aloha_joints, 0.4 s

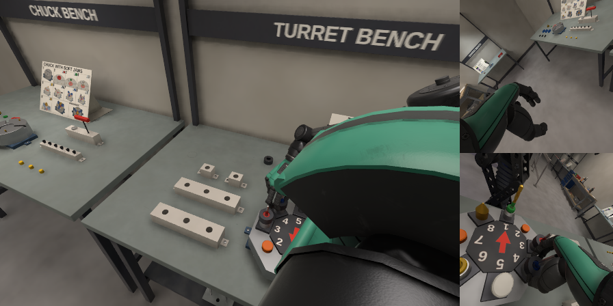R joints 82 100 -121 83 137 -64 -119, 217 -529 119, -3 -2 -100, 22 98 -3, 34, tips 15 21 124, 24 70 125, 6 71 125, -10 40 61, -21 39 55. L joints 100 87 -81 109 82 -74 23, 455 406 448, -1 0 -100, -100 -1 1, 43, tips 15 -17 125, 24 -76 125, 6 -76 125, -10 -41 66, -22 -39 59. Torso joints 425. Base. Head -51 38. Camera 56 -67 677, 49 -61 -62, -78 -63 0
[1.738, 1.525, -1.407, 1.899, 1.438, -1.288, 0.398, 0.45, 0.015, -0.017, 0.125, 0.024, -0.076, 0.125, 0.006, -0.076, 0.125, -0.010, -0.041, 0.066, -0.022, -0.039, 0.059, 1.431, 1.746, -2.120, 1.447, 2.396, -1.118, -2.082, 0.36, 0.015, 0.021, 0.124, 0.024, 0.070, 0.125, 0.006, 0.071, 0.125, -0.010, 0.040, 0.061, -0.021, 0.039, 0.055, 0.425, 0.000, 0.000, 0.000, -0.894, 0.664]

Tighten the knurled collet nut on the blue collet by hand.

[1.738, 1.526, -1.411, 1.900, 1.438, -1.285, 0.398, 0.45, 0.015, -0.017, 0.125, 0.024, -0.076, 0.125, 0.006, -0.076, 0.125, -0.010, -0.041, 0.066, -0.021, -0.039, 0.059, 1.344, 1.975, -2.092, 1.720, 2.455, -0.589, -1.535, 0.20, 0.017, 0.041, 0.119, 0.023, 0.062, 0.123, 0.006, 0.061, 0.122, -0.010, 0.041, 0.058, -0.021, 0.039, 0.052, 0.426, 0.000, 0.000, 0.000, -0.894, 0.664]
